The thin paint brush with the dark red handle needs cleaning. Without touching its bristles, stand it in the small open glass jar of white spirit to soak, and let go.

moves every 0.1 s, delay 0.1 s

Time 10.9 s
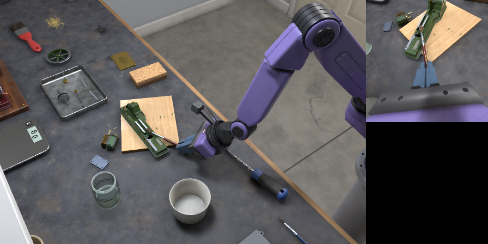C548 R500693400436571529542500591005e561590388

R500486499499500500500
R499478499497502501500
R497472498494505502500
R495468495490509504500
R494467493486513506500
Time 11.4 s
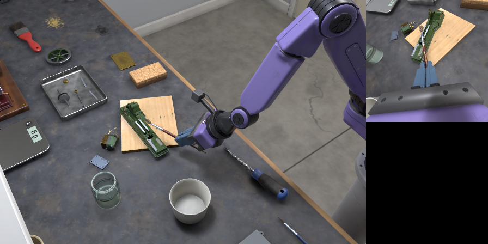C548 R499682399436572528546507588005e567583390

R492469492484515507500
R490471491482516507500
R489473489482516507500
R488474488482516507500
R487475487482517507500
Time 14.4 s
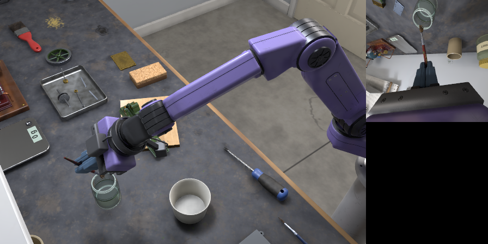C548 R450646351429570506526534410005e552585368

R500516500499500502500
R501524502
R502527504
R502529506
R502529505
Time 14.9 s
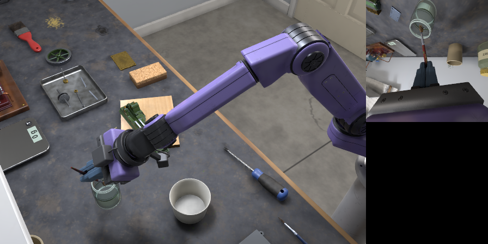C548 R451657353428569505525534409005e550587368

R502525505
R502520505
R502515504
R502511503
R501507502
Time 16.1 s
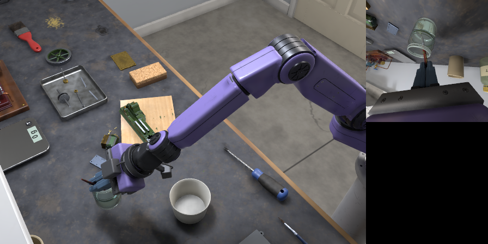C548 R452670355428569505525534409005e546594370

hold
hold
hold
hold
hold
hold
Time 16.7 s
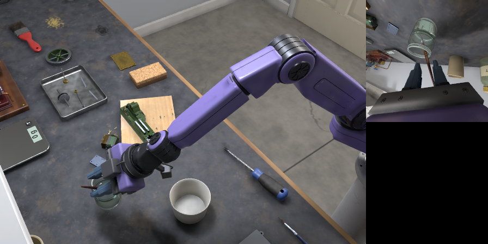C548 R452670355428569505525534409030e546594370

hold
R503497500500500500530
R507493500
R512488499
R517482498
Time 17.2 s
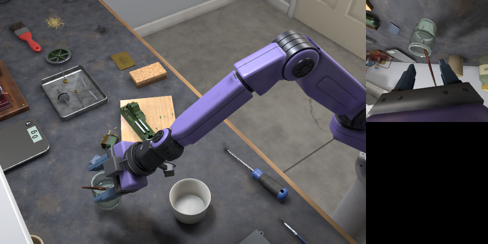C548 R454668355428569505525534409060e548592371

R521477498
R523473498
R523471499
R523470499
R520472498
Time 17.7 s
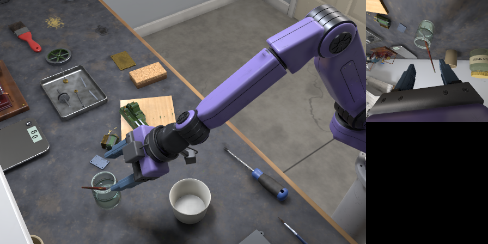C548 R466654354428569505525534409060e560582373

R516477499
R510485499
R504493499
hold
hold
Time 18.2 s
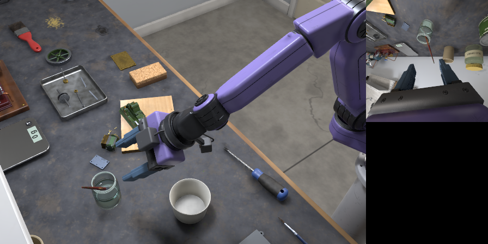C548 R472645354428569505525534409060e569576375

hold
hold
hold
hold
hold
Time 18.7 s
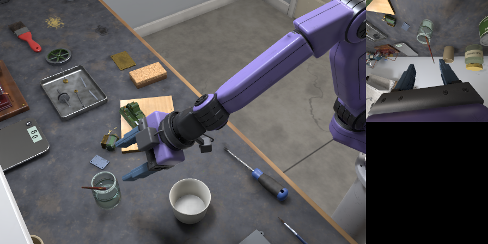C548 R472645354428569505525534409060e569576375

hold
hold
hold
hold
hold
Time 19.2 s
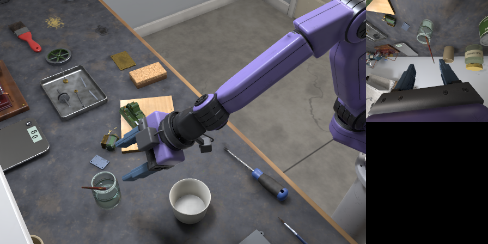C548 R472645354428569505525534409060e569576375

done
